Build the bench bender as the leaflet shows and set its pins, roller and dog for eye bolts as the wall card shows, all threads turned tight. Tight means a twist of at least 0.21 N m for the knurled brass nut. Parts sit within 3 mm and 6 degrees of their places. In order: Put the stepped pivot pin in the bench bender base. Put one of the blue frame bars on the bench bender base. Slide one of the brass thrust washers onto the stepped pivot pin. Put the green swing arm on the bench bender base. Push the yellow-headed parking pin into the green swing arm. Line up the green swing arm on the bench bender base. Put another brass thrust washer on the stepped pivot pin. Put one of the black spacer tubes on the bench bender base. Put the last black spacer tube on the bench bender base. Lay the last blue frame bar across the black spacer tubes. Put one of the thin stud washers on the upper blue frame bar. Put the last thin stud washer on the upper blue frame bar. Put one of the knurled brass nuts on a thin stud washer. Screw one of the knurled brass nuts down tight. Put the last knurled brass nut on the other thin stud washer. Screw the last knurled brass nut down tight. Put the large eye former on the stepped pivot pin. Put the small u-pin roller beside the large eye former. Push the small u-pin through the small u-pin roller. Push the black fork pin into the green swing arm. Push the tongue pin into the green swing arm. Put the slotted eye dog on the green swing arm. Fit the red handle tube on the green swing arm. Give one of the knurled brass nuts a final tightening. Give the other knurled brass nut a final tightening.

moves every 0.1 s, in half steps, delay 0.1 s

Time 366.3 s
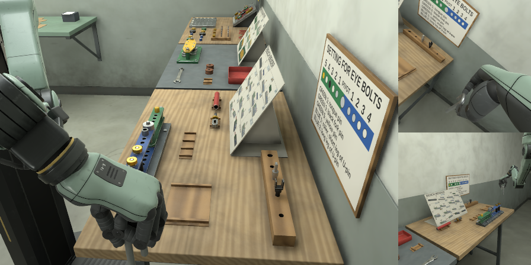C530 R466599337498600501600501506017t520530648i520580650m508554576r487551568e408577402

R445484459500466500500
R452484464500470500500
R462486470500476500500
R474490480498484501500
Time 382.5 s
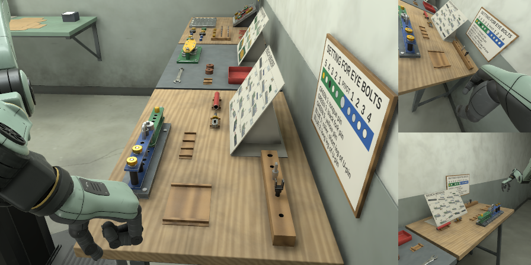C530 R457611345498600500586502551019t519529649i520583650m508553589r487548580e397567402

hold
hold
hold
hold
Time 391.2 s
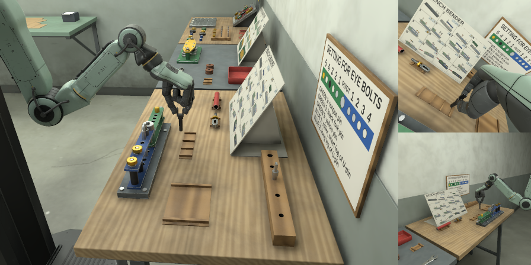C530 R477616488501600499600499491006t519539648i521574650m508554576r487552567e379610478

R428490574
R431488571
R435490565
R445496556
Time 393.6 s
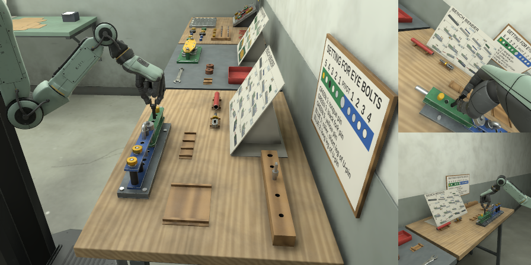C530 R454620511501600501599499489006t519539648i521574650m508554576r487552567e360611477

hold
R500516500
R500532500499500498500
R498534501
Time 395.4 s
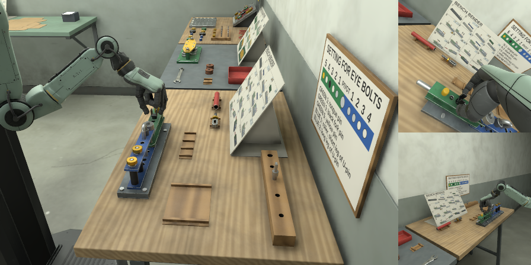C530 R454630511502600500599498489018t519531648i520582650m508553583r487549575e354611474

Rm500500503r500500504
Rm500500503
Rm500499504
hold
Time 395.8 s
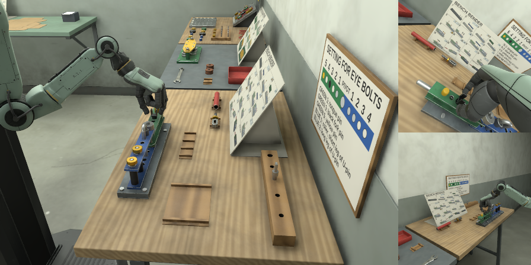C530 R454630511502600500599498489017t519531648i520582650m508552588r487548579e354611474

hold
R500476500
R504454494t500501500i500497499
R531462473t500504500i500494500
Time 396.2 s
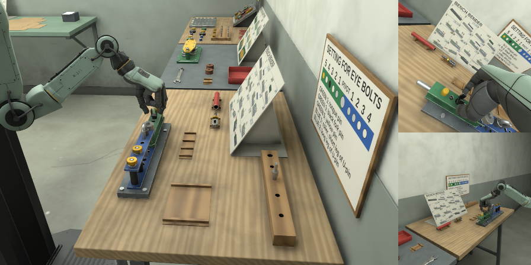C530 R454628511502600500599498489017t519531648i520582650m508552590r487548580e355611475

R562482450501502502500
R577494439501504502500t500504500i500496500
R581498433t500499500
R581500433497502499500t501503499i501494498m500500499r500500499
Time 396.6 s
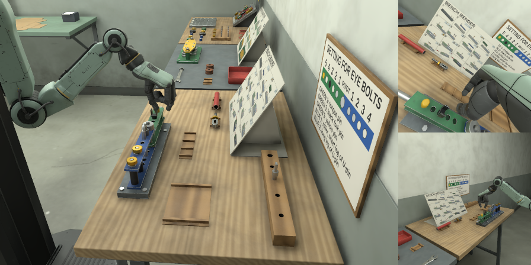C530 R468622500500600501599500487010t519535648i521577650m508552590r487548580e369611479

R579500434497504499500t500500501i500499500m500501500r500500501
R579500434t500500501r500500501
R581502433499502498500t500505499i500496499m500500499r500500499
R581502433499504498500t500502500i500501500m500499500r500500499
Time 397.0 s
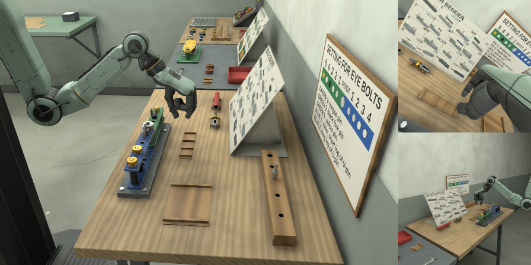C530 R483622486500600501599500486010t519535649i521575650m508553589r487548580e379610479

R581502433
R580500436m500500501r500500501
R580500436497504499500
R581502433
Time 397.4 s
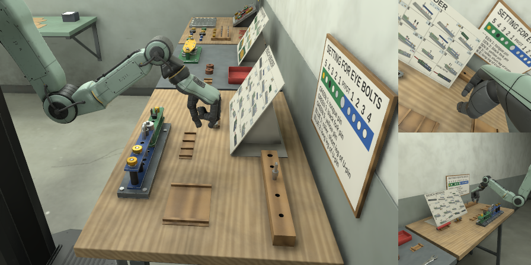C530 R501623471500600501599500484007t519537649i521575650m508552589r487548579e395605475

R581502433499502498500
R582502435499502498500
R582500435499504498500
R580500436
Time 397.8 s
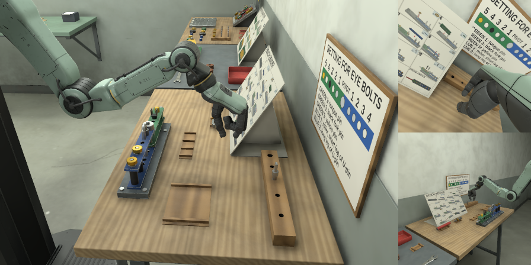C530 R522623454499600500598501482008t519537649i521575650m508552590r487548580e414595467

R580502436499502498500
R579502438497502499500
R575502440497504499500
R563506450
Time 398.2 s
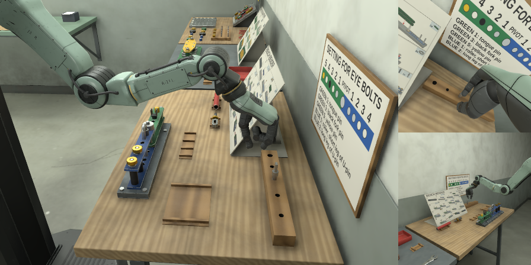C530 R539623440499600500598501480008t519537649i521575650m508552590r487548580e429582460

R547510464
R526516483
R508520498
hold
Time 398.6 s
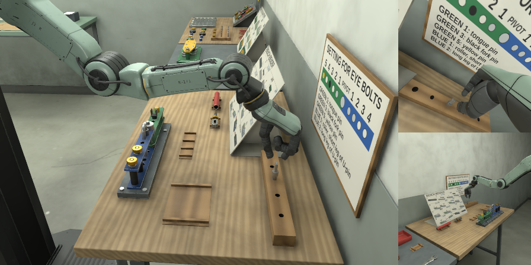C530 R548626432499600500598501479008t519537649i521575650m508552590r487548580e435576457

R499504504
hold
R500502500
hold
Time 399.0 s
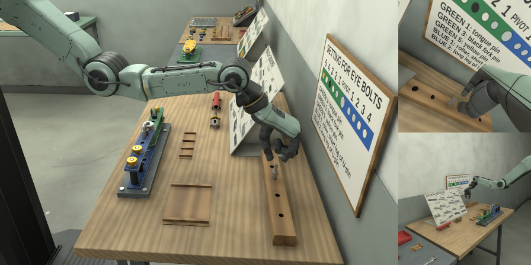C530 R548627433500600500598500479008t519537649i521575650m508552590r487548580e435576457

hold
hold
R502514508
R502528514
R502532514
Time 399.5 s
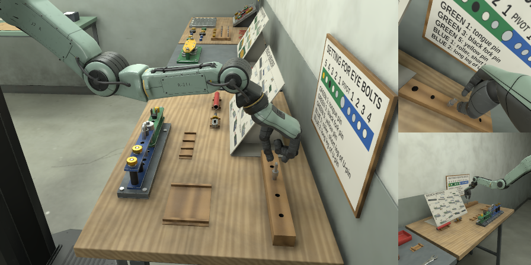C530 R548629434500600500598500479008t519537649i521575650m508552590r487548580e435576457

R503528510
R501522504
R498516501
R498510501501500497500
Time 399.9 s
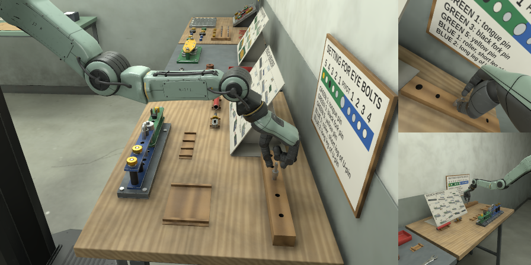C530 R548635435500600500598500479008t519537649i521575650m508552590r487548580e435576458

R500504500
R500500500500500500500
Rt500503500i500499501
Rt500506500i500496501
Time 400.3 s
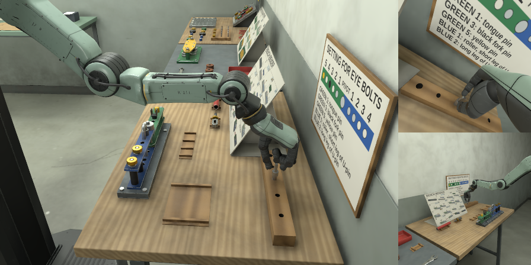C530 R548636435500600500598500479008t519537649i521575650m508552590r487548580e434577458

Rt500506500i500495500
Rt500506500i501493500
Rt500505500i501493500
Rt500505500i501494500
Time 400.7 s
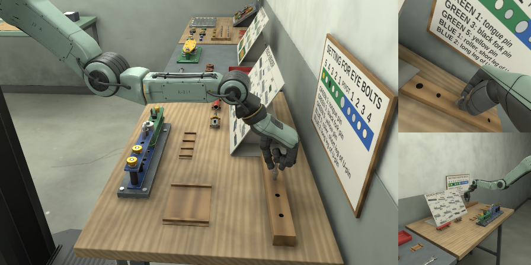C530 R548636435500600500598500479000t520543649i521571651m508552590r487548580e434577458

Rt500501499i501494499
Rt500506497i501493497m500500499r500500499
Rt501511496i502489496m500499496r500500496
Rt502515495i502488495
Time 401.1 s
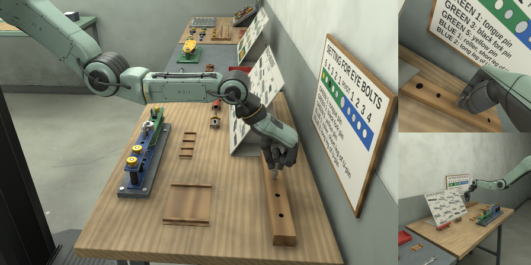C530 R548636435500600500598500479000t519544649i522566651m508552589r487548579e434577458

Rm500500496r500500496
R500496500m500500496r500500497
R500482500m500500496r500500497
R500466500m500500496r500500497
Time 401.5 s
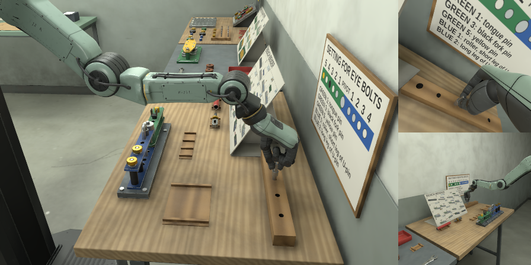C530 R548636435500600500598500479000t520546648i522566650m508552584r487549574e434577458

R498460501m500500496r500501497
R491462505
R471472520m500500496r500501497
R451482535
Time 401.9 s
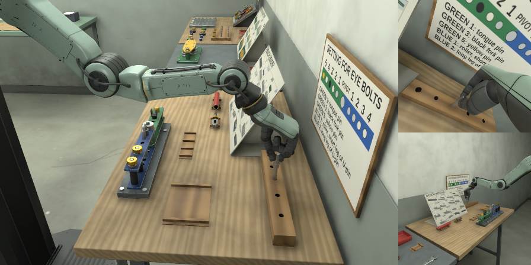C530 R548628436500600500598500479000t520546648i522566650m508552580r487549571e434578458

R437486544m500501498r500501497
R427488547
R420488551m500502499r500502499
R414488558
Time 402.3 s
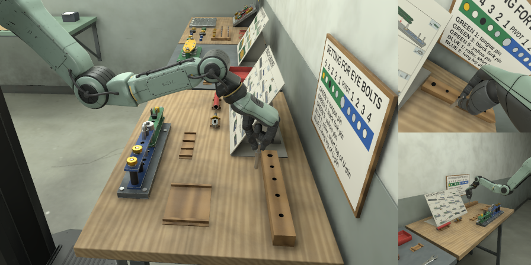C530 R532624446501600500598499479000t520546648i522566650m508553577r487551568e418593465

R411488561
R409488562
R409486562
R409486562
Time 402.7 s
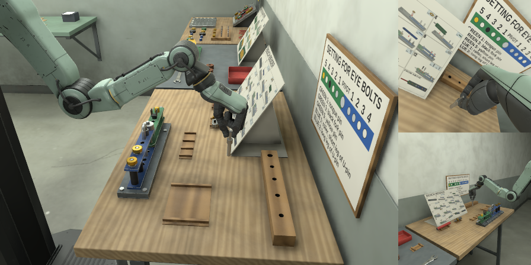C530 R515622458501600500598499479000t520546648i522566650m508554576r487552568e406600471

R409486562
R409488562
R411488561
R411486561
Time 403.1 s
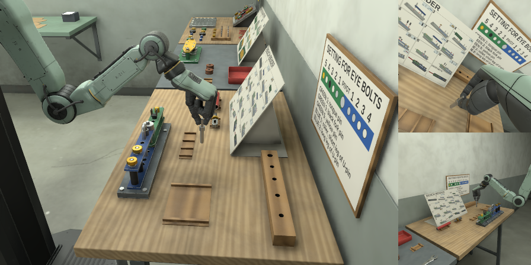C530 R492618474501600500598499479000t520546648i522566650m508554576r487552568e386608477

R409486562
R409488562
R410488559
R412486558
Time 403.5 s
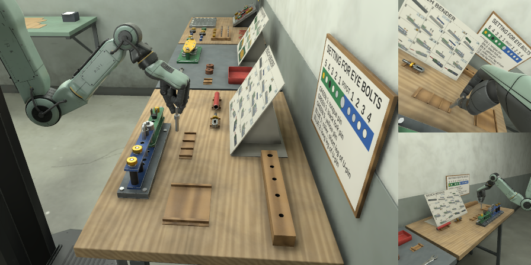C530 R472615487501600500598499479000t520546648i522566650m508554576r487552568e371611479

R421488553
R433492545
R454502532
R478514518
